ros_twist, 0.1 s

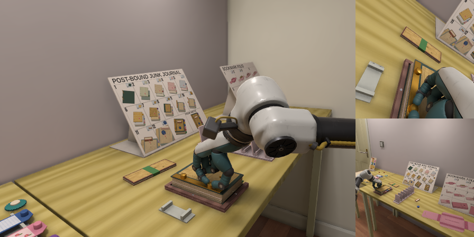R 480 -342 813, 0 1 -100, 54 -84 0, 3, tips 17 34 106, 18 58 109, 6 45 62, -10 42 56, -22 42 51. Base. Camera 587 124 1092, -9 -96 -25, -99 10 -5

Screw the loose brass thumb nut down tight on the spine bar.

twist: {linear: {x: 0.000, y: 0.000, z: 0.000}, angular: {x: -0.03, y: -0.02, z: -1.92}}
gripper: {position: 0.000}
thumb: {thumb_x: 0.000, thumb_y: 0.000, thumb_z: 0.000}
index: {index_x: 0.000, index_y: 0.000, index_z: 0.000}
middle: {middle_x: 0.000, middle_y: 0.000, middle_z: 0.000}
ring: {ring_x: 0.000, ring_y: 0.000, ring_z: 0.000}
little: {little_x: 0.000, little_y: 0.000, little_z: 0.000}
cmd_vel: {linear: {x: 0.000, y: 0.000}, angular: {z: 0.00}}
